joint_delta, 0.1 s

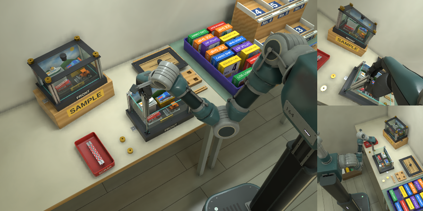R joints 19 1 19 121 -40 -111 36, 436 -375 294, 2 -3 -100, 19 -98 3, 15, tips 15 31 124, 23 61 125, 6 61 125, -10 43 56, -22 42 51. Torso joints 849. Base. Camera 639 327 1130, -22 -59 -78, -94 34 0

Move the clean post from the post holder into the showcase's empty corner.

R494494493497491509513485t501516495i499491497m499492497r500500500l501499501 B500500500
